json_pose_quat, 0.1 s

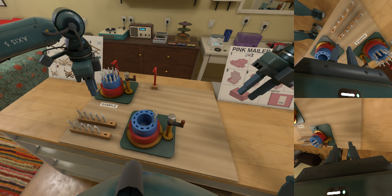R 385 -367 245, 5 38 -92, -24 -89 -38, 34. L 474 148 229, 0 0 -100, 98 19 -1, 24. Base. Head -6 43. Camera 112 -8 509, 73 -7 -68, -10 -100 0
{"right": {"position": [0.385, -0.367, 0.245], "rotation": [0.198, -0.972, 0.123, -0.003], "gripper": 0.034}, "left": {"position": [0.474, 0.148, 0.229], "rotation": [0.000, -0.635, -0.773, 0.003], "gripper": 0.024}, "base": [0.000, 0.000, 0.000], "head": [-0.099, 0.749]}

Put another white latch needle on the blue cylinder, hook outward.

{"right": {"rotation": [0.197, -0.973, 0.122, -0.002]}, "left": {"position": [0.475, 0.153, 0.169], "rotation": [0.001, -0.742, -0.671, 0.003]}, "head": [-0.097, 0.750]}
